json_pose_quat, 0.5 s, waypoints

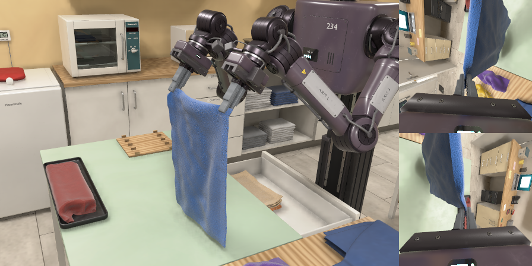R 605 -112 1196, 58 0 -81, 81 -1 58, 4. L 603 106 1199, 59 0 -81, -81 0 -59, 4. Base. Camera 1158 757 1482, -55 -75 -38, -81 59 2
{"right": {"position": [0.605, -0.112, 1.196], "rotation": [0.216, 0.676, 0.670, 0.218], "gripper": 0.004}, "left": {"position": [0.603, 0.106, 1.199], "rotation": [0.219, -0.673, 0.673, -0.217], "gripper": 0.004}, "base": [0.000, 0.000, 0.000]}

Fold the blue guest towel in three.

{"right": {"position": [0.605, -0.112, 1.220], "rotation": [0.218, 0.675, 0.670, 0.219]}, "left": {"position": [0.603, 0.107, 1.222], "rotation": [0.220, -0.672, 0.672, -0.219]}}
